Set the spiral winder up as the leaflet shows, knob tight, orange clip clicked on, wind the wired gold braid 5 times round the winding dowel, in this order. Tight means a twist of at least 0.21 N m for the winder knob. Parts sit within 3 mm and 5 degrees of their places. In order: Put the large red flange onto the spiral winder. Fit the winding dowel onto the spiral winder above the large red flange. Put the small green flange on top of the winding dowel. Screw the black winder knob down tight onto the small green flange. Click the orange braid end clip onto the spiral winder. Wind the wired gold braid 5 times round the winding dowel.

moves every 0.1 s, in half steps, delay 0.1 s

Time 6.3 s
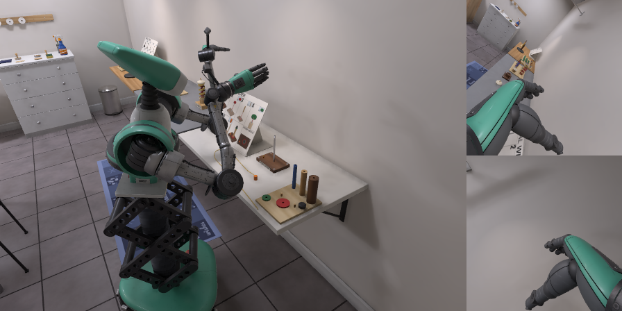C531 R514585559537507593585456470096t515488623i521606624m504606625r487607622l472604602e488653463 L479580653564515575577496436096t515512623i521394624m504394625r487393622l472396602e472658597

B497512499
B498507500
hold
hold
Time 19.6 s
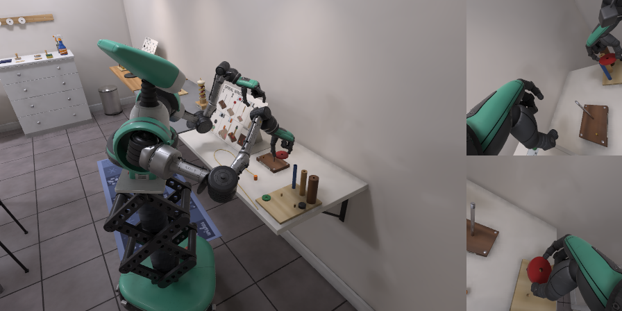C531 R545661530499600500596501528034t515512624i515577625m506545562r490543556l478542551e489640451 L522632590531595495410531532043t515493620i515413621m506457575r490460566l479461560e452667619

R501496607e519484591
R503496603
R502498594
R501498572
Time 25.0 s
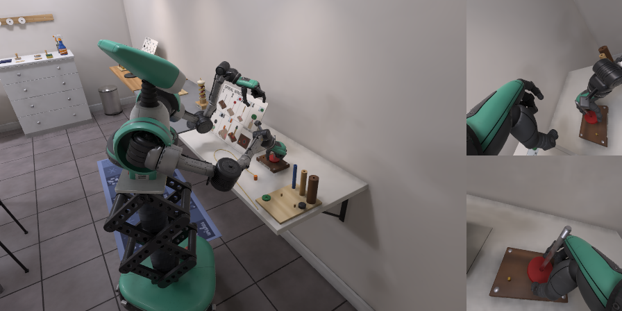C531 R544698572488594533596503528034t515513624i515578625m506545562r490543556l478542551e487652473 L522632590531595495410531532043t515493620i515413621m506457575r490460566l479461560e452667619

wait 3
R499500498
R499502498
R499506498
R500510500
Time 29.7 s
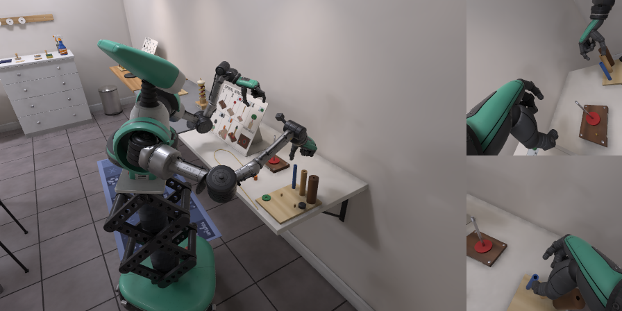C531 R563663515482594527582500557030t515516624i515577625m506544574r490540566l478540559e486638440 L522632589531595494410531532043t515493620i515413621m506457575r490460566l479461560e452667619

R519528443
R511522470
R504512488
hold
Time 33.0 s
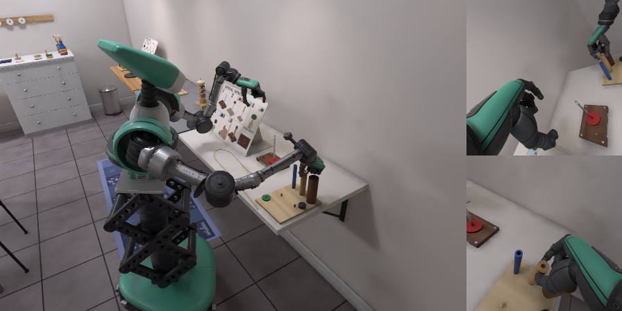C531 R567675508480594526581501559009t515530624i515564625m506544571r490540563l479540557e484642440 L522632589531595495410531532043t515493620i515413621m506457575r490460566l479461560e452667619

R499446503m500500497r500500497l501500498
R497436507m500500497r500500497l500500498
R495418513
R492402520m500500497r500501497l500500498e514454510
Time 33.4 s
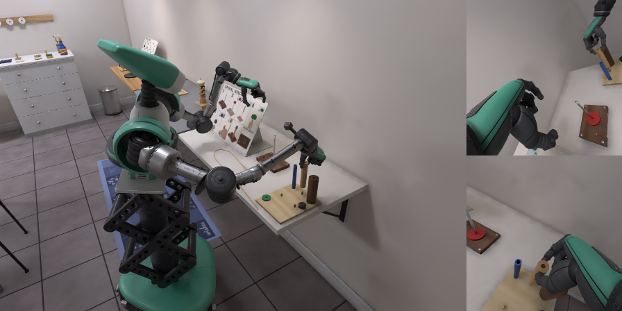C531 R566662509480594526581501559009t515530624i516564625m507544568r490540560l479540554e486637441 L522631589531595495410531532043t515493620i515413621m506457575r490460566l479461560e452667619

R488394532
R484398547
R477418569t502516495m500500497r499501498l500501498
R471442588
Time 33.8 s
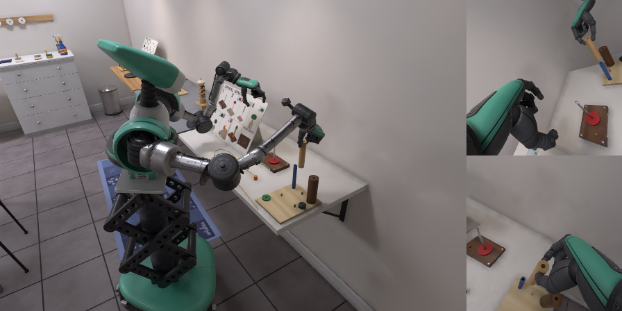C531 R563641519480594526581501559009t515530624i516564625m507544565r490541558l479540553e490628446 L522631589531595495410531532043t515493620i515413621m506457575r490460566l479461560e452667619

R465468600
R462484607m500501499r500502499l500501499e510490546
R461494609e510488549
R461494609502502499500
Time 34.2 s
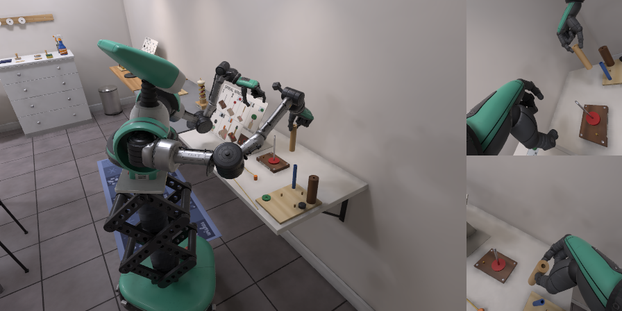C531 R556637541480594526581501559009t516530624i516564625m507544563r490543556l478542551e493625457 L522632589531595495410531532043t515493620i515413621m506457575r490460566l479461560e452667619

R462494607
R463494598
R471496578
R478498559
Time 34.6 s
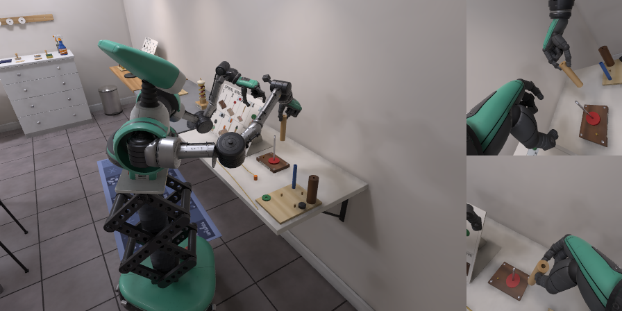C531 R549636561480594526581501559009t516530624i516564625m507545563r490543556l478542551e494623469 L522631590531595495410531532043t515493620i515413621m506457575r490460566l479461560e452667619

R484498543
R487498534
R494498519
hold
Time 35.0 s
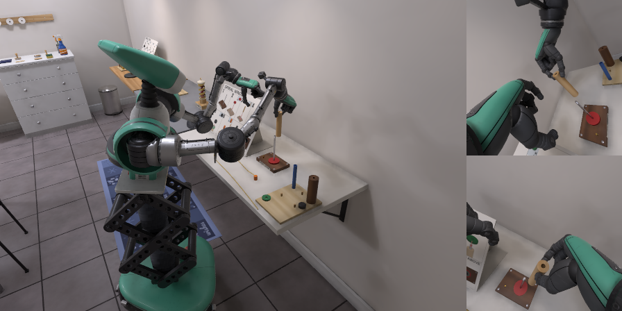C531 R547636569480594526581501559009t516530624i516564625m507545563r490543556l478542551e494622475 L522631590531595495410531532043t515493620i515413621m506457575r490460566l479461560e452667619

hold
hold
hold
R493502507
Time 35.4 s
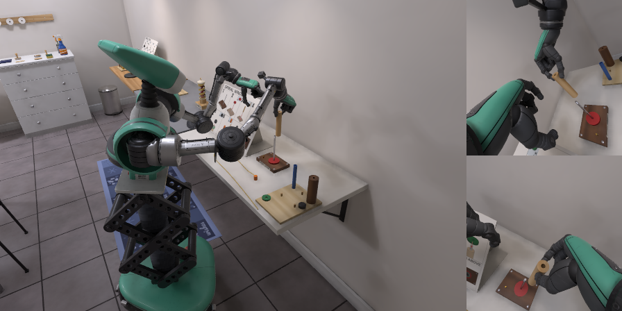C531 R547636568480594526581501559009t516530624i516564625m507545563r490543556l478542551e494622475 L522631589531595495410531532043t515493620i515413621m506457575r490460566l479461560e452667619

R486504515
R483504517
R486504515
R491502508
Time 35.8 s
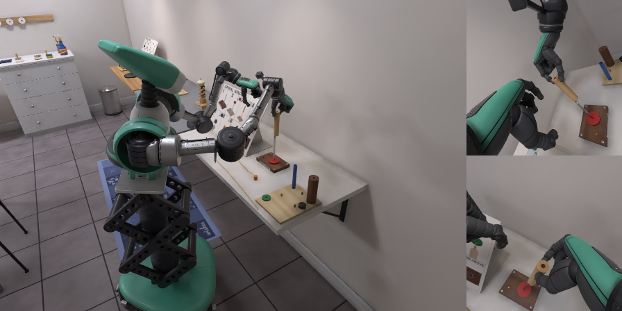C531 R544637572480594526581501559009t516530624i516564625m507545563r490543556l478542551e494623476 L522631590531595494410531532043t515493620i515413621m506457575r490460566l479461560e452667619

hold
hold
hold
R498500501
R498502501
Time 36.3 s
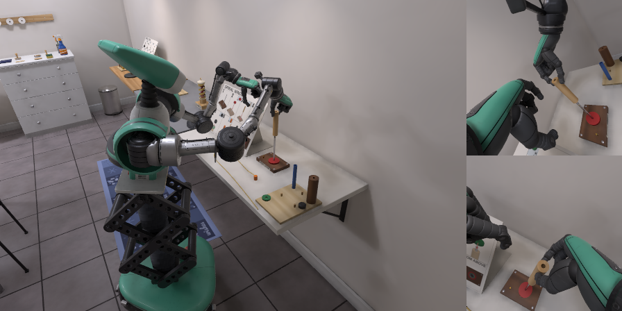C531 R544637572480594526581501559009t516530624i516564625m507545563r490543556l478542551e494623476 L522631590531595495410531532043t515493620i515413621m506457575r490460566l479461560e452667619

R498504501
R500506500
R500508500
R500508500
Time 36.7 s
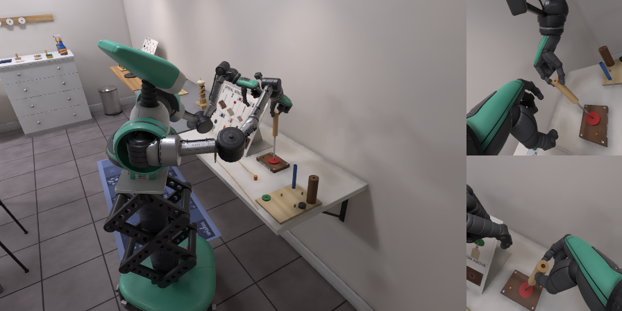C531 R544638572480594526581500559009t516530624i516564625m507545563r490543556l478542551e494623476 L522631590531595495410531532043t515493620i515413621m506457575r490460566l479461560e452667619

R500508500
R500506500e499498496
R497504499
hold
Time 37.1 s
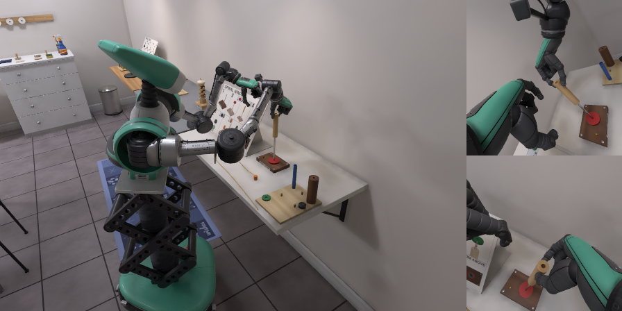C531 R544640572480594526581501559009t516530624i516564625m507545563r490543556l478542551e494623475 L522631590531595495410531532043t515493620i515413621m506457575r490460566l479461560e452667619

R500500500
hold
hold
R499516498
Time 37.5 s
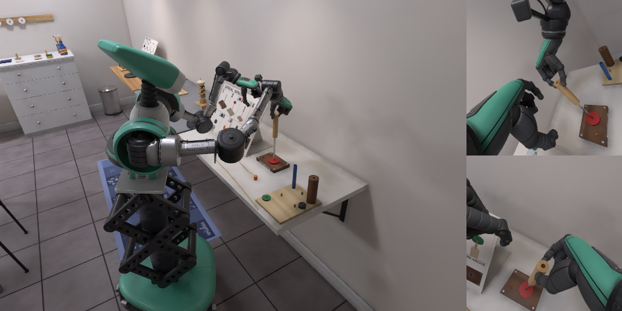C531 R544640572480594526581501559009t516530624i516564625m507545563r490543556l478542551e494623475 L522632590531595495410531532043t515493620i515413621m506457575r490460566l479461560e452667619

R499536498
R499558498
R500568500
R500574500
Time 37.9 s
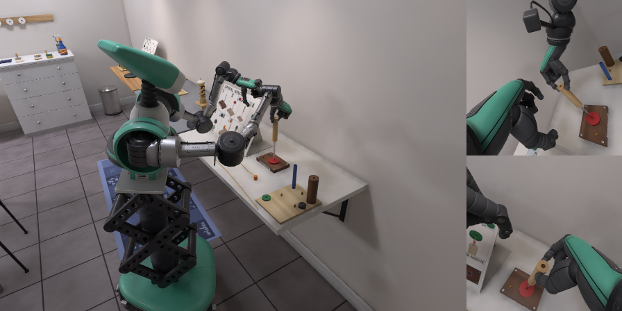C531 R544649572480594526581501559009t516530624i516564625m507545563r490543556l478542551e493630474 L522631590531595495410531532043t515493620i515413621m506457575r490460566l479461560e452667619

R497574499
R497574499e495532489
R497570499e494528492
R500556500e495524496
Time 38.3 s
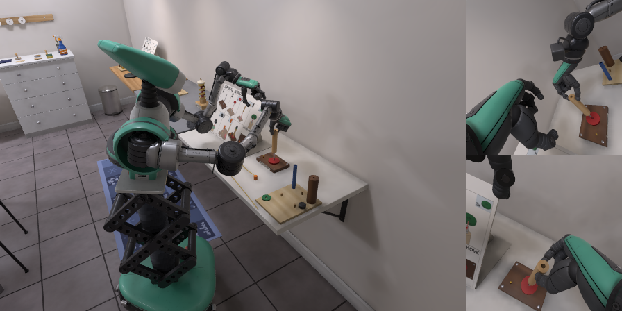C531 R543664572480594526581501559009t516530624i516564625m507545563r490543556l478542551e492637472 L522631590531595494410531532043t515493620i515413621m506457575r490460566l479461560e452667619

R500542500500498500500e496518498
R499522498
R499506498
hold
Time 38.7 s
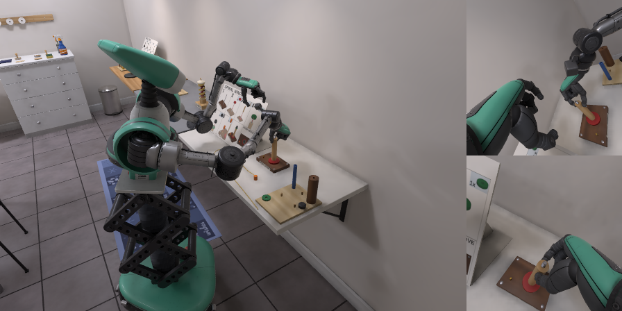C531 R543672572480594526581501559009t516530624i516564625m507545563r490543556l478542551e492639471 L522632590531595494410531532043t515493620i515413621m506457575r490460566l479461560e452667619

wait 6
R500502500
R500506500
R499510498
R499510498
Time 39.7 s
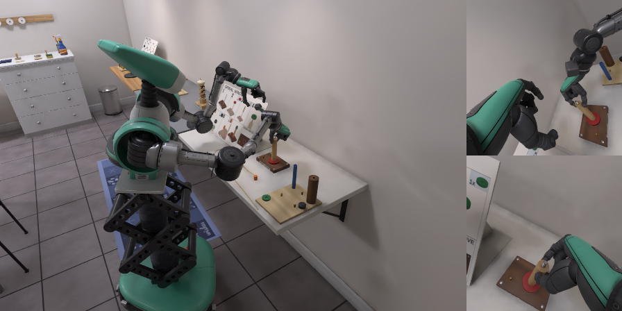C531 R543673572480594526581501559009t516530624i516564625m507545563r490543556l478542551e492640471 L522631590531595495410531532043t515493620i515413621m506457575r490460566l479461560e452667619

R499510498
R500498500
hold
hold
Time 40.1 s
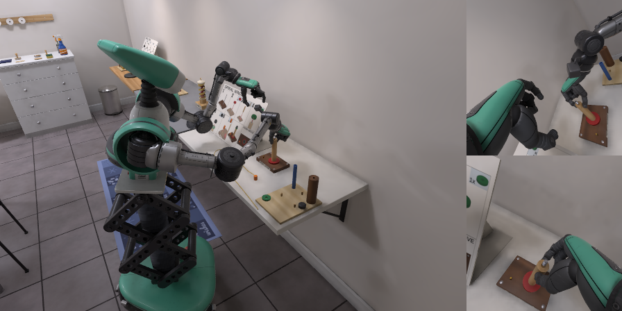C531 R543673572480594526581500559009t516531624i516564625m507545563r490543556l478542551e492640471 L522631589531595495410531532043t515493620i515413621m506457575r490460566l479461560e452667619

hold
hold
hold
Rt500514496i502487497
Rt499504500i500499501m500500502
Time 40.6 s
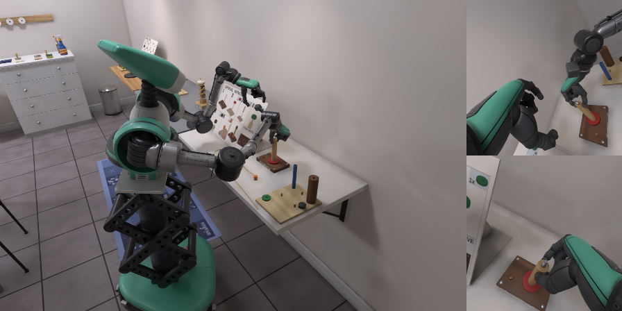C531 R543673572480594526581501559009t516531624i516565625m507545563r490543556l478542551e492640471 L522631590531595495410531532043t515493620i515413621m506457575r490460566l479461560e452667619

Rt499488503i499519503m500499505r500499502l500500501
Rt499470502i499530501m500499506r500498506l501499504
Rt499464500i499530499m500499509r500498508l501497504
Rt501471498i501522497r500499504l501498507
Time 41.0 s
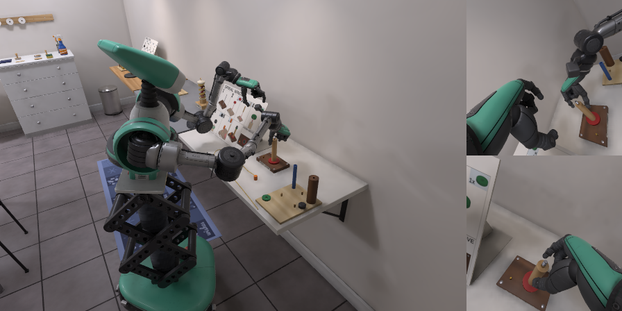C531 R543673572480594526581501559046t515506627i514592627m507543569r490541561l479540554e492640471 L522631590531595495410531532043t515493620i515413621m506457575r490460566l479461560e452667619

Rt500482496i501514497m500500505r500500502
Rr500500502
Rl500500502
R500488500t500508501i500494501r500499503
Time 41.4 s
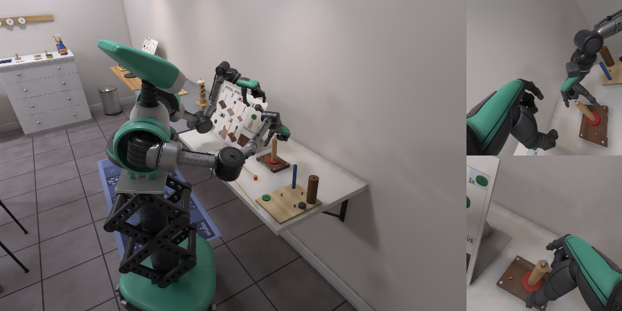C531 R543673572480594526581501559070t515489623i515604624m507543574r490541564l479539559e492640471 L522631590531595495410531532043t515493620i515413621m506457575r490460566l479461560e452667619

R500466500t500515501i500488501
R496442491499502498500t500515499i500488501
R491426470496504498500t500513492i500493499
R486434441492508496500t500512484i499493490
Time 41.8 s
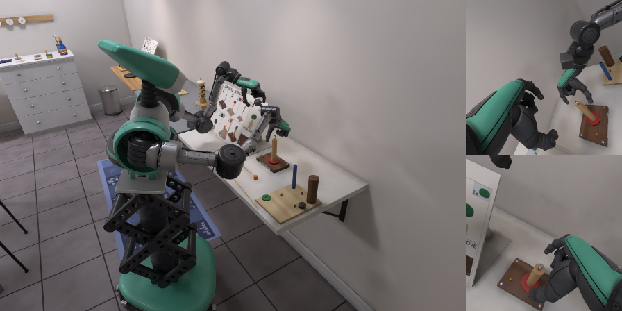C531 R543663570481595525581501558046t515506622i515590626m507543574r490540566l479539560e493636469 L522632590531595494410531532043t515493620i515413621m506457575r490460566l479461560e452667619

R479466413488510494500t501510485i500490485
R473496395485512493500t500504491i501490483e491492406
R473508387484512491500t499502497i500499500e483494402
R474510389484512491500t500505498i500498503m500500499r500500498l500500498e478496406
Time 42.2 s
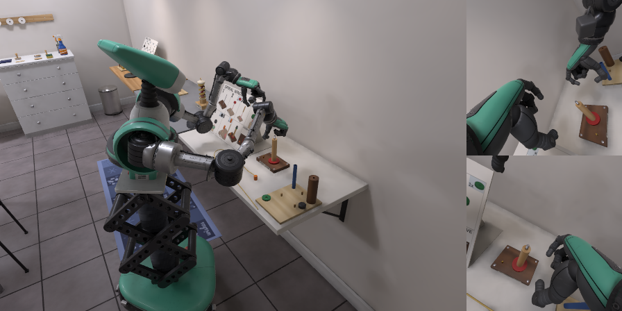C531 R538659549489598518586501551032t516515608i516579611m507543574r490540566l479539560e491633451 L522631589531595494410531532043t515493620i515413621m506457575r490460566l479461560e452667619

R473512390485512493500t500500501i500500499m499500500r500501500l501500500e472498410
R473512390485514493500t500503501i501494494m500500499r500500499l500500499e467496413
R473512390483514493500t500505500i501491493m500500497r500500497l500500498
R472526393483514493500t500509498i501490495r500500497l501500497
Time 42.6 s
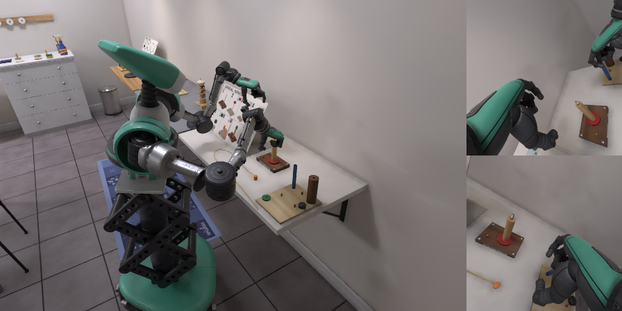C531 R532662526496600508591500542026t516518609i516575609m506543573r490540565l479539559e483633433 L522632590531595494410531532043t515493620i515413621m506457575r490460566l479461560e452667619

R475542401485512493500t500497498i500503498m500500502r500500502l500500501
R478564416487508495500t500494499r500500502l500500502
R484582435t500493500
R490592454497502499500r500500501e459520462
